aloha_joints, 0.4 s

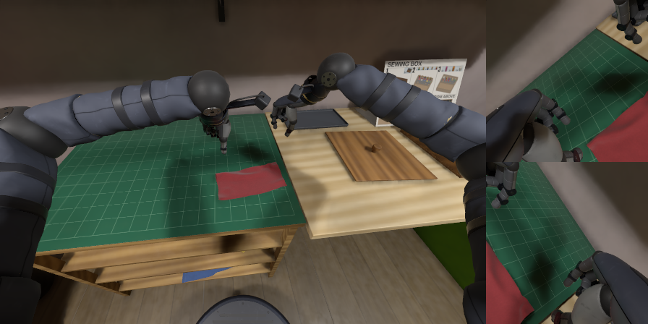R joints 92 41 -78 93 83 -68 16, 606 -124 979, 0 0 -100, 80 61 0, 22, tips 15 21 125, 15 73 126, 7 43 74, -10 40 66, -22 39 60. L joints 97 28 -82 109 63 -97 85, 531 59 977, -1 1 -100, -99 -12 1, 23, tips 15 -20 124, 15 -74 125, 7 -44 75, -10 -40 66, -21 -39 60. Torso joints 588. Base. Head 0 45. Camera 132 0 1302, 71 0 -71, 0 -100 0
[1.689, 0.484, -1.439, 1.909, 1.091, -1.687, 1.477, 0.24, 0.015, -0.020, 0.124, 0.015, -0.074, 0.125, 0.007, -0.044, 0.075, -0.010, -0.040, 0.066, -0.021, -0.039, 0.060, 1.606, 0.710, -1.357, 1.616, 1.442, -1.186, 0.275, 0.23, 0.015, 0.021, 0.125, 0.015, 0.073, 0.126, 0.007, 0.043, 0.074, -0.010, 0.040, 0.066, -0.022, 0.039, 0.060, 0.588, 0.000, 0.000, 0.000, 0.002, 0.787]

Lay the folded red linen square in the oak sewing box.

[1.600, 0.521, -1.480, 1.916, 1.002, -1.586, 1.437, 0.24, 0.016, -0.020, 0.124, 0.015, -0.074, 0.125, 0.007, -0.043, 0.075, -0.010, -0.040, 0.066, -0.021, -0.039, 0.060, 1.534, 0.704, -1.394, 1.650, 1.332, -1.131, 0.370, 0.24, 0.015, 0.020, 0.125, 0.015, 0.072, 0.126, 0.007, 0.043, 0.074, -0.010, 0.040, 0.065, -0.021, 0.039, 0.060, 0.588, 0.000, 0.000, 0.000, 0.003, 0.787]
